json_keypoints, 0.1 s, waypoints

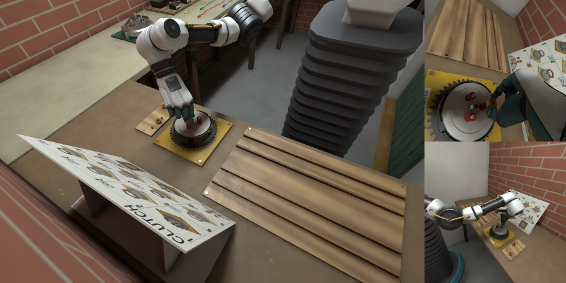R 554 -366 96, 1 0 -100, 45 89 1, 6, tips 16 33 124, 16 63 125, 6 45 63, -10 43 56, -22 41 51. Base. Camera 917 -18 558, -53 -38 -76, -52 85 -6
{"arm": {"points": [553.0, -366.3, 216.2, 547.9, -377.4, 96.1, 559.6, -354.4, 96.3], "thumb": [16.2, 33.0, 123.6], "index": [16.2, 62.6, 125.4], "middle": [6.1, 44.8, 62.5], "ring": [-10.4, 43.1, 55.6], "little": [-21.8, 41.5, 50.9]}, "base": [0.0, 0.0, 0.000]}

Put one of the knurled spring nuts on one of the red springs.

{"arm": {"points": [552.5, -366.7, 212.5, 542.7, -370.5, 92.5, 561.2, -363.1, 92.4], "thumb": [17.6, 41.6, 121.1], "index": [17.3, 52.9, 122.7], "ring": [-10.6, 43.4, 55.3], "little": [-21.3, 41.0, 51.0]}, "base": [0.0, 0.6, 0.000]}
